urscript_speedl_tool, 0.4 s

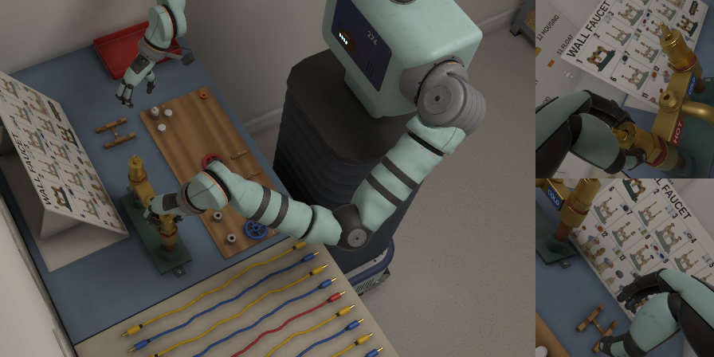R -179 1312 989, 0 100 -1, -76 -1 -65, 45, tips 12 10 104, 21 68 105, 5 68 105. L -89 1280 655, 0 100 3, 100 0 1, 24, tips 13 -20 104, 20 -58 105, 5 -57 105. Base. Camera 1458, 8 86 51, 100 -9 0

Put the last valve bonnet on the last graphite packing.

speedl(in_tool([0.000, 0.000, 0.000, 0.00, 0.00, 0.00]), a=5) # right
rq_move(113) # right
set_thumb([0.000, 0.000, 0.000]) # right
set_index([0.000, 0.000, 0.000]) # right
set_middle([0.000, 0.000, 0.000]) # right
speedl(in_tool([-0.001, 0.001, 0.009, 0.00, 0.00, 0.00]), a=5) # left
rq_move(224) # left
set_thumb([0.000, 0.000, 0.000]) # left
set_index([0.000, 0.000, 0.000]) # left
set_middle([0.000, 0.000, 0.000]) # left
set_base([0.000, 0.000, 0.000])
